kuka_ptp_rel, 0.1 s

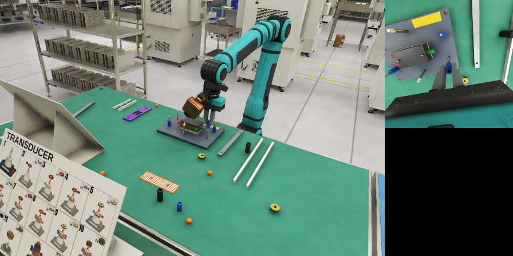R joints 29 -15 120 0 75 -8, 437 -212 903, 0 0 -100, 35 93 0, 15. Camera 1453 -149 1460, -86 -11 -50, -16 99 6

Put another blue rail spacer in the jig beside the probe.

PTP_REL {A1 -0.03, A2 0.11, A3 0.19, A4 0.00, A5 -0.30, A6 0.03}
GRIP(0.1)
